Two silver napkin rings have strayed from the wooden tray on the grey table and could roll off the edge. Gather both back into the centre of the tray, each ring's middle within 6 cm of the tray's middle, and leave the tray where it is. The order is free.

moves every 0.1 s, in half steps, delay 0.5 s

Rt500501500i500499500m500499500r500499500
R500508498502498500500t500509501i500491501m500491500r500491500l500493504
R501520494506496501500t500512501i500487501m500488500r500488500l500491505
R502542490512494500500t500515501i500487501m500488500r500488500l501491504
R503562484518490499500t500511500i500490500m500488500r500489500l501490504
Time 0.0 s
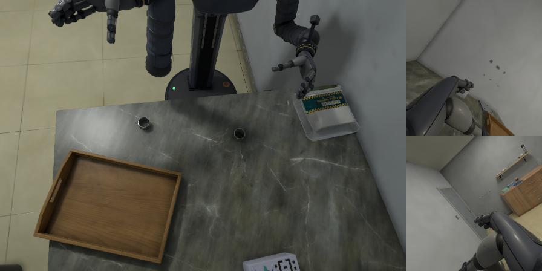C568 R446609349469516406406483529096t515488623i521606624m504606625r487607622l472604602e476686387 L582664362416509446449524583096t515512623i521394624m504394625r487393622l472396602e614715471

R505580481522486500500t500506500i500498500m500498500r500494500l500495502
R508594479526484500500t501518500i500491500m500495500r500496500l500496501
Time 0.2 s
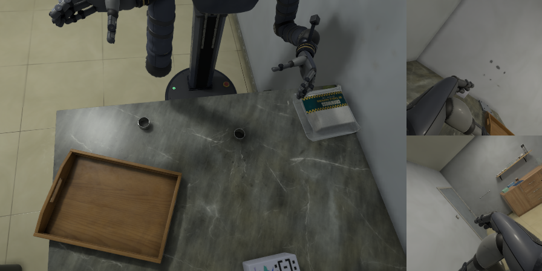C568 R446610349470517406405483528091t515494624i521599625m504601625r488601622l472600604e476687388 L582664362416509446449523583096t515512623i521394624m504394625r487393622l472396602e614715471

R509600481528484501500t500505500i500498500m500498500
R511602486528484501500t500514499i500493500m500494500
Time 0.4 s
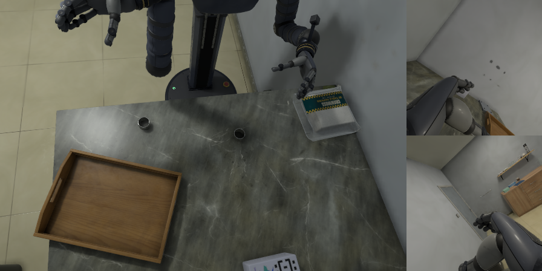C568 R446615348472522406405481524074t515503625i521591626m504593625r488593622l472594607e476689390 L582664362416509446449524583096t515512623i521394624m504394625r487393622l472396602e614715471

R513602492528482501500t499492500i500503500m500499500
R514600498528482501500l499502499
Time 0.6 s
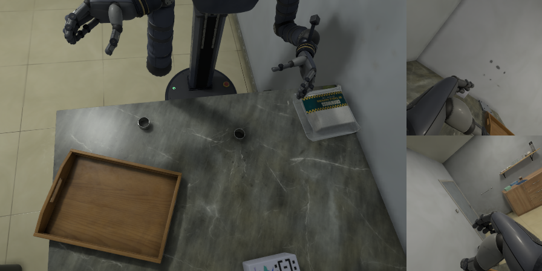C568 R447622346476528407404480519067t515506624i521588626m504589625r488589622l472591609e476694395 L582664362416509446449524583096t515512623i521394624m504394625r487393622l472396602e614715471

R517600507528484501500t500490500
R518600513528484501500
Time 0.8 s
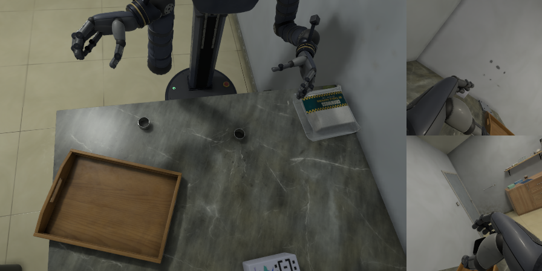C568 R448633344481537409403478511055t516515625i521584626m504588625r488588622l473587610e476700402 L581664362416509446449524583096t515512623i521394624m504394625r487393622l472396602e614715471

R519600519528482501500l499505499
R520598524528482501500
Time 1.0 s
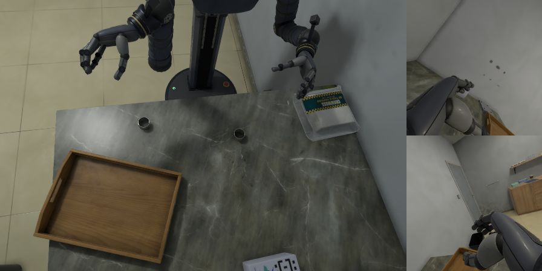C568 R449645343487546412403477502052t515517624i521583626m504585625r488587622l473585610e475706409 L581664362416509446449524583096t515512623i521394624m504394625r487393622l472396602e614715471

R522596526528484501500l500503499
R522596528528484501500l500503499
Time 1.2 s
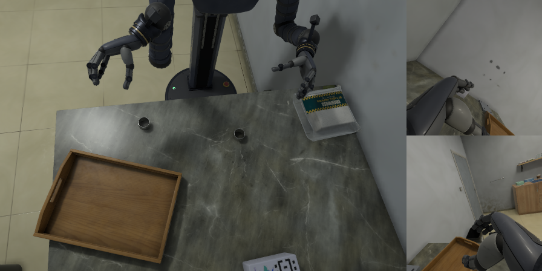C568 R452659344493557418403477492063t515508625i521586626m504586625r488587622l473584611e474710417 L581664362416509446449524583096t515512623i521394624m504394625r487393622l472396602e614715471

R519598519528484501500e464508571
R515600507528484501500l499504499e450500557
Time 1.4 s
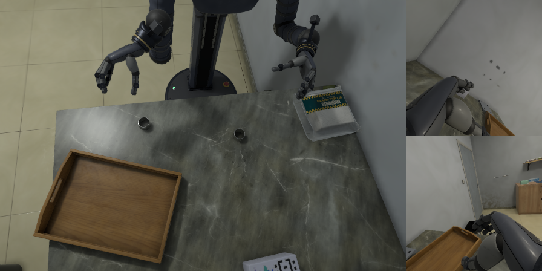C568 R454670346498566424404478483064t515508624i521586626m504586625r488587622l473586610e474713426 L582664362416509446449524583096t515512623i521394624m504394625r487393622l472396602e614715471

R511598496526484500500l499502499e463498538
R508588489525484498500
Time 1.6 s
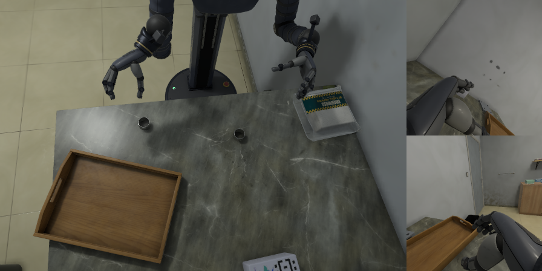C568 R457680349502573432405480475064t515508624i521586626m504586625r488587622l473587610e473716434 L581663362416509446449524583096t515512623i521394624m504394625r487393622l472396602e614715471

R506568487520488499500l500499500
R504546488512492500500
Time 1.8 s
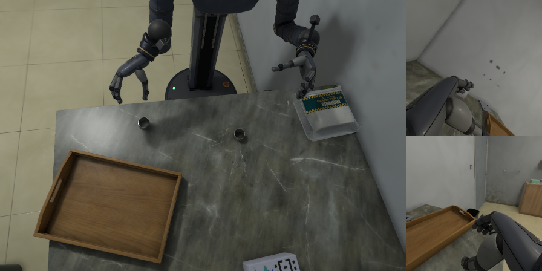C568 R459691352506580440407482468064t515507624i521586626m504586625r488587622l473588609e470717442 L582663362416509446449524583096t515512623i521394624m504394625r487393622l472396602e614715471

R503526494506496501500
R500510500
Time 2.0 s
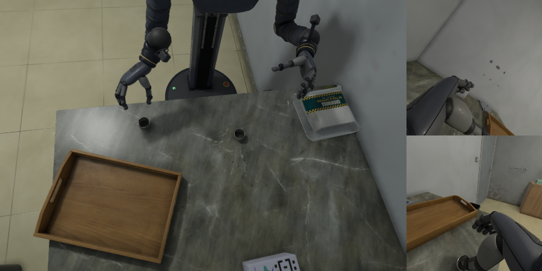C568 R460700351508584446409485462064t515507624i521586626m504586625r488587622l472590609e466717447 L581664362416509446449524583096t515512623i521394624m504394625r487393622l472396602e614715471

hold
hold
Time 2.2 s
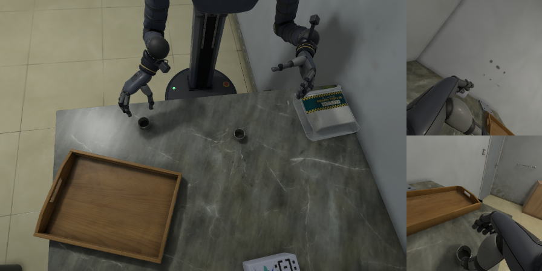C568 R461708350511588453410489457064t515507624i521586626m504586625r488587622l472589609e464717448 L581664362416509446449524583096t515512623i521394624m504394625r487393622l472396602e614715471

R500500498
R501514494
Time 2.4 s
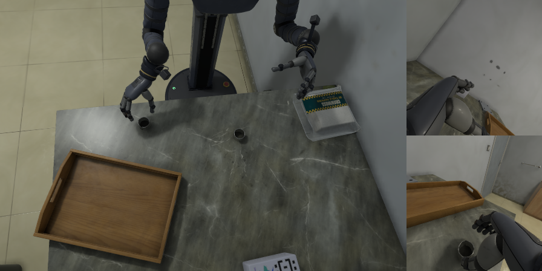C568 R461711350512589456411489455064t515507624i521586626m504586625r488587622l472589609e464717448 L582664362416509446449524583096t515512623i521394624m504394625r487393622l472396602e614715471

R501530492t500503500i500497500m500497500r500497500l500497500
R504546488i500499500m500499500e489498514
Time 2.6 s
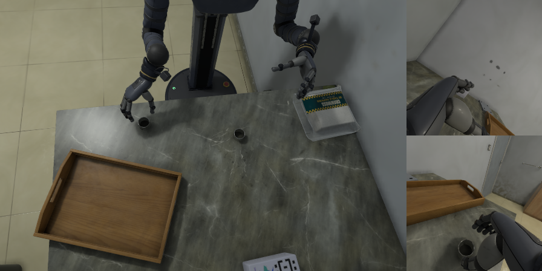C568 R461711350512589456411489455064t515507624i521586626m504586625r488587622l472589609e464717449 L581663362416509446449524583096t515512623i521394624m504394625r487393622l472396602e614715471

R504554487t500508500i500497500m500498500r500495500l500496500e474494512
R502548488t500505500i500496500m500495500r500495500l500495500e478496509
R501532492t500504500r500495500
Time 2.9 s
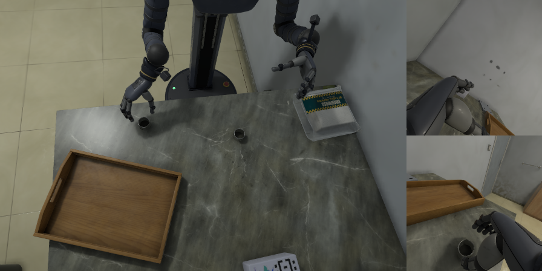C568 R461712349512589456411489455064t515507624i521586626m504586625r488587622l472589609e464717449 L582664362416509446449524583096t515512623i521394624m504394625r487393622l472396602e614715471

R501516496t500502500i500496500m500495500
Ri500499500m500499500r500498500l500499500
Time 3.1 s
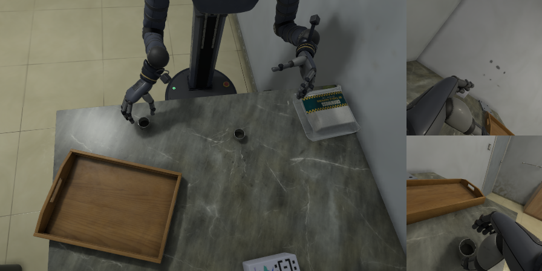C568 R461716348512589456411489455061t515509624i521585626m504585625r488586622l473586609e463716450 L581664362416509446449524583096t515512623i521394624m504394625r487393622l472396602e614715471

Rt500508499i500496499m500498499
Rt500511498i500495499m500497499r500495500l500496500
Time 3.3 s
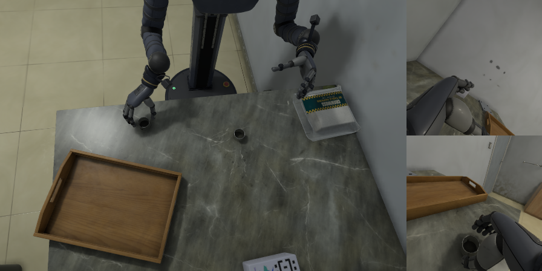C568 R462722347512589456411489455056t515513624i521584626m504584625r488583622l473584609e461716451 L582664362416509446449524583096t515512623i521394624m504394625r487393622l472396602e614715471

Rt501514498i500492499m500495499r500494500l500495500
Rt501512498i500493500m500494500r500494500l500495500
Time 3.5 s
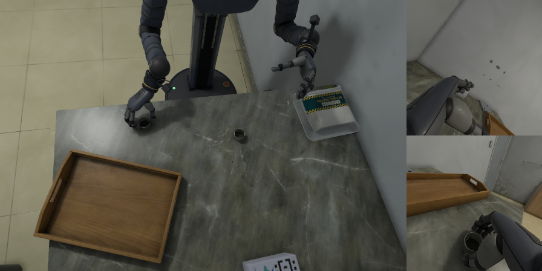C568 R462724346512589456411489455051t515515624i521581626m504580625r488580622l473581609e461716452 L581664362416509446449524583096t515512623i521394624m504394625r487393622l472396602e614715471

Rm500494499
R502500498t500512498i500492499m500493499r499496500l500497500
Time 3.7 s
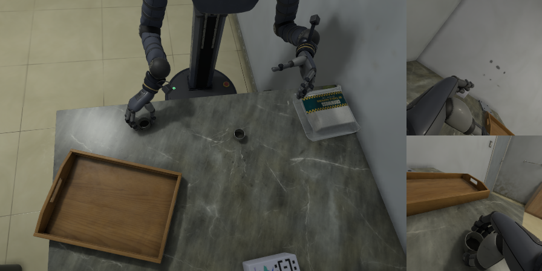C568 R462724346512589456411489455049t515516624i521580626m504579625r488579622l473581609e461716452 L582663362416509446449524583096t515512623i521394624m504394625r487393622l472396602e614715471

R500488498t500513498m500492499l500497500
R501472496i500492499
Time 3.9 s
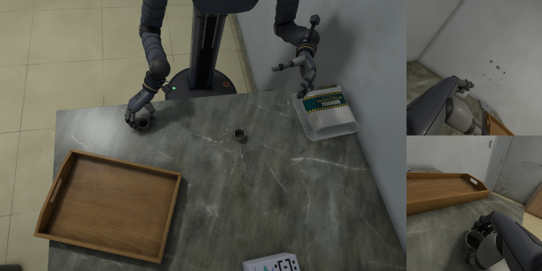C568 R462724346511589456411489455041t515522623i521577625m504578625r488578622l473578609e461716452 L581663362416509446449524583096t515512623i521394624m504394625r487393622l472396602e614715471

R496450487t500514497r500497500
R493438479t500510498i499496499m500495499
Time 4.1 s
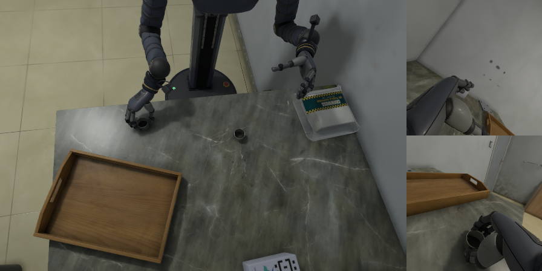C568 R462724346511589456411489455039t516523624i521576625m504578625r488575622l472575609e461716452 L581663362416509446449524583096t515512623i521394624m504394625r487393622l472396602e614715471

R494448477e512498451
R495466479e518498463
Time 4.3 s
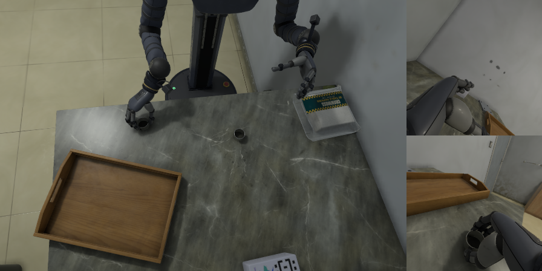C568 R462724346512589456411489455039t516522624i521575625m504577625r487572622l472573609e461716451 L581664362416509446449524583096t515512623i521394624m504394625r487393622l472396602e614715471

R498484488m501495499
R499494496
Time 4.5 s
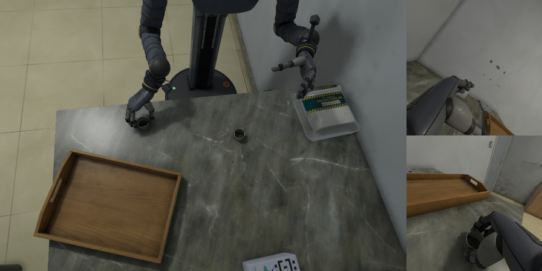C568 R462721345512589456411489455038t516522624i521574625m504576626r487572622l472572609e460716448 L581664362416509446449524583096t515512623i521394624m504394625r487393622l472396602e614715471

hold
hold
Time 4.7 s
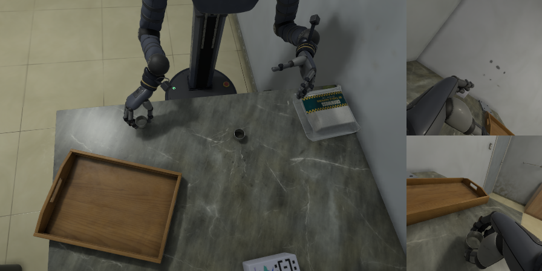C568 R461714343512589456411489455039t515522624i521575625m504576626r487570622l472572609e461715442 L581663362416509446449524583096t515512623i521394624m504394625r487393622l472396602e614715471

R498498486500498500500
R495496467
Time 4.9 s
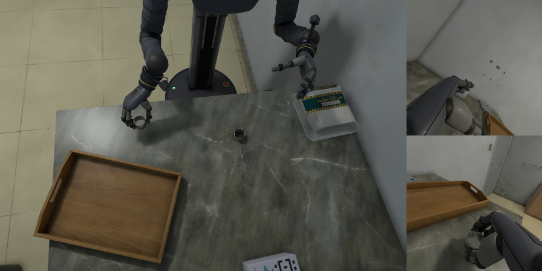C568 R461711341512589456411489455039t516522624i521575625m503576626r487570622l472572609e462715440 L582664361416509446449524583096t515512623i521394624m504394625r487393622l472396602e614715471

R491494444500496500500e512492453
R489492423498492500500e520490440
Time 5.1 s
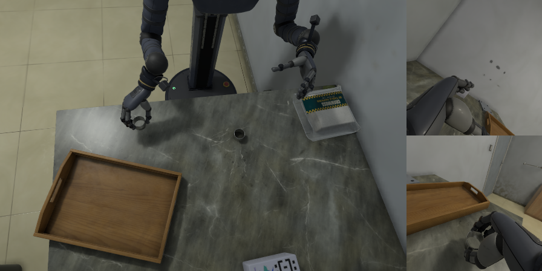C568 R460711340512589456411489455039t516522624i521575625m504576626r487570622l472572609e462715440 L582664362416509446449524583096t515512623i521394624m504394625r487393622l472396602e614715471

R487490407498492500500t499511498i500495500e531484426
R487490396498492500500t499512497i500494499m500494498e538478417
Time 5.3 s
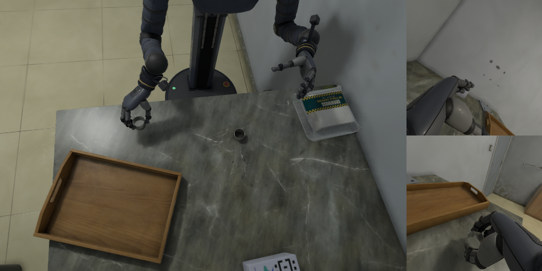C568 R460711340512589456411489455039t516522624i521575625m504576626r487570622l472572609e462715439 L581663362416509446449524583096t515512623i521394624m504394625r487393622l472396602e614715471

R486492390498492500500t500514497i500493499m500493498e538470415
R486494390498492500500t500515497e532464416
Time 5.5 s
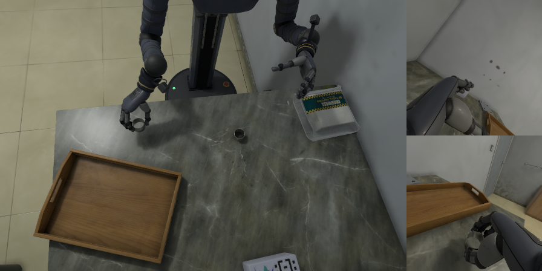C568 R460710336512589456412489454039t516522624i521575625m504576626r487570622l472572609e463714434 L581663362416509446449524583096t515512623i521394624m504394625r487393622l472396602e614715471

R486496392496492499500e524456419
R486498392496492499500e515450421
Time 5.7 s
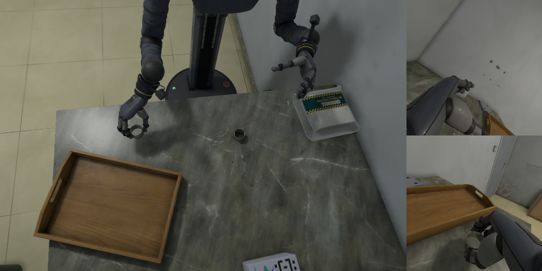C568 R458709324514589456414489451039t515522624i521575625m504576626r487570622l472572609e466713426 L581664362416509446449524583096t515512623i521394624m504394625r487393622l472396602e614715471

R484504392498492500500e511442421
R483512394498494500500e507434424
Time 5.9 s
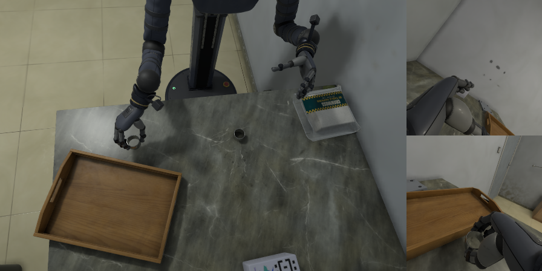C568 R457708315515589456415490449039t515522624i521574625m504576625r487570622l472572609e470709417 L581664362416509446449524583096t515512623i521394624m504394625r487393622l472396602e614715471

R486526400498494500500e497432433
R486540413496494501500
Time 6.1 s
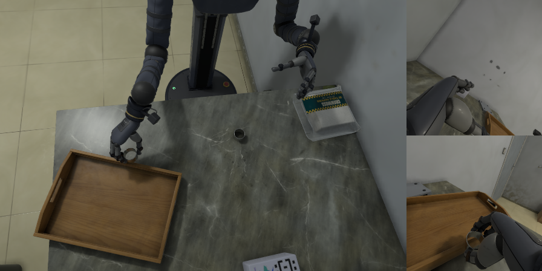C568 R456708304517589457416490446038t515522624i521574625m504576625r487570622l472572609e473705408 L582664362416509446449524583096t515512623i521394624m504394625r487393622l472396602e614715471

R490550439
R493552466
